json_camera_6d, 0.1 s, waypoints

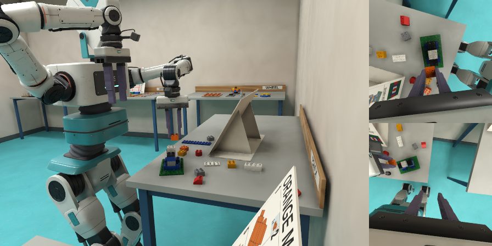R -226 -82 853, 5 97 22, -39 22 -89, 48. L -42 51 1072, 5 97 23, -100 5 -1, 30. Base. Camera 411, -5 -97 -22
{"right": {"position": [-0.226, -0.082, 0.853], "rotation": [0.919, 0.047, -0.391, -0.392, 0.223, -0.893], "gripper": 0.048}, "left": {"position": [-0.042, 0.051, 1.072], "rotation": [0.025, 0.227, -0.974, -0.999, 0.053, -0.013], "gripper": 0.030}, "base": [0.000, 0.000, 0.000]}

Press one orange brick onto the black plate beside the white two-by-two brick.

{"right": {"position": [-0.225, -0.083, 0.854], "rotation": [0.919, 0.044, -0.392, -0.391, 0.223, -0.893], "gripper": 0.048}, "left": {"position": [-0.057, 0.059, 1.057], "rotation": [0.018, 0.221, -0.975, -0.999, 0.047, -0.008], "gripper": 0.000}, "base": [0.000, 0.000, 0.000]}
